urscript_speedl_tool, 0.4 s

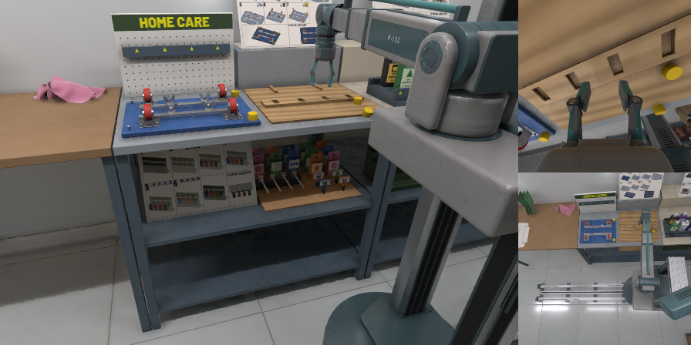R 234 319 1263, -1 100 0, 100 1 -8, 48. Base. Camera 1202, 1 49 87, 100 -1 0

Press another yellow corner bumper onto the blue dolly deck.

speedl(in_tool([-0.005, 0.257, 0.028, 0.02, 0.00, -0.15]), a=5)
rq_move(128)
set_base([0.000, 0.000, 0.000])
